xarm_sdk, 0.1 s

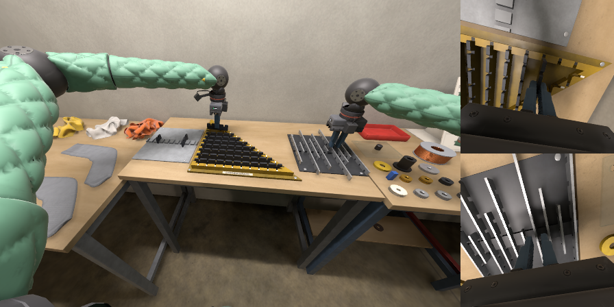R 711 -368 41, 0 -1 -100, -1 -100 1, 16. L 794 142 56, 0 6 -100, 100 0 0, 6. Base. Head 6 39. Camera 148 7 414, 77 9 -63, 11 -99 0
right.set_servo_cartesian([710.6, -367.6, 41.3, 179.6, -0.1, -0.3])
right.set_gripper_position(120)
left.set_servo_cartesian([793.9, 142.3, 55.9, -179.9, -3.4, 90.0])
left.set_gripper_position(44)
base.move(0.0, 0.0, 0.0)
head.move(6.2, 38.6)

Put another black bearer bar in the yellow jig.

right.set_servo_cartesian([710.5, -367.5, 41.4, 179.6, -0.1, -0.3])
left.set_servo_cartesian([794.8, 142.4, 52.6, -179.9, -2.9, 90.0])
left.set_gripper_position(0)
